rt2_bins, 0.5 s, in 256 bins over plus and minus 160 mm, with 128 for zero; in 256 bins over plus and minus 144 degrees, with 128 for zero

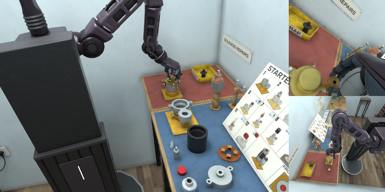R 76 -503 123, 0 0 -100, -35 -94 0, 16, tips 13 23 104, 21 52 106, 5 52 105, -8 35 47, -18 35 43. Base. Camera -776 -179 645, 81 -16 -56, -27 -96 -11

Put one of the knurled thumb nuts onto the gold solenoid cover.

0 126 128 123 128 128 115 249 129 128 129 127 127 127 128 127 128 128 129 127 128 128 128 128 128 128
